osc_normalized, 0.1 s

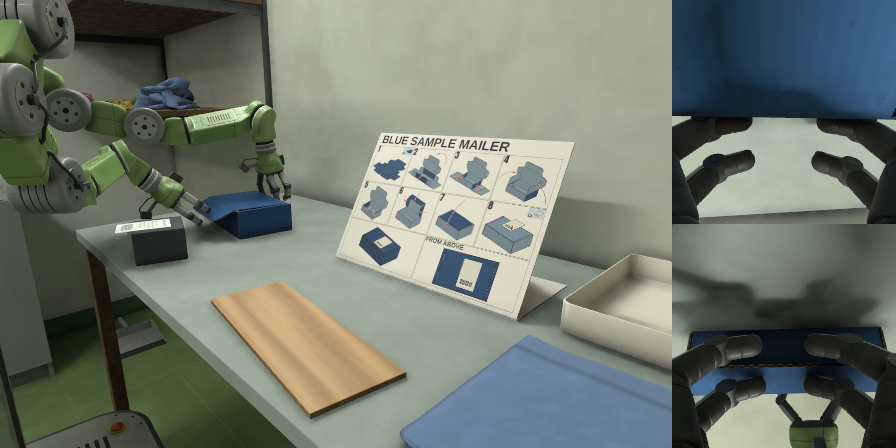R 424 27 848, 74 -7 -67, 9 100 0, 30, tips 19 -23 131, 18 23 131, -18 23 130, -18 -23 130. L 663 56 847, 14 -1 -99, 9 100 0, 46, tips 18 31 131, 18 -31 130, -18 -31 131, -18 31 131. Base. Camera 10 -1119 1141, 58 77 -27, 80 -60 -2

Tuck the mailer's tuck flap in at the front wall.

[0.036, -0.003, 0.037, 0.000, 0.000, 0.000, 0.53, 0.000, 0.000, 0.000, 0.000, 0.000, 0.000, 0.000, 0.000, 0.000, 0.000, 0.000, 0.000, 0.000, 0.000, 0.000, 0.000, 0.000, 0.000, 0.27, 0.000, 0.000, 0.000, 0.000, 0.000, 0.000, 0.000, 0.000, 0.000, 0.000, 0.000, 0.000, 0.000, 0.000, 0.000]
